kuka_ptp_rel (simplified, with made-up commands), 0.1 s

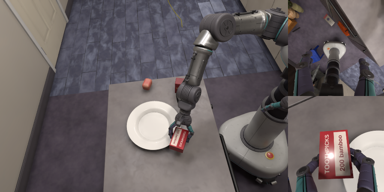R joints 116 27 19 77 -27 -13 71, 494 -226 810, 54 20 -82, 34 -94 0, 45, tips 0 -30 96, 8 27 97, -8 27 97. L joints 124 9 73 84 125 84 -22, 326 -1 960, 0 0 -100, 0 -100 0, 83, tips 0 50 96, 8 -49 97, -8 -49 97. Torso joints 229. Camera 758 -52 1524, -37 -45 -81, -66 74 -11

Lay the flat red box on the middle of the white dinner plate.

R: PTP_REL {A1 0.79, A2 0.31, A3 -3.19, A4 -0.36, A5 1.64, A6 0.78, A7 2.30}
R: GRIP(30.5)
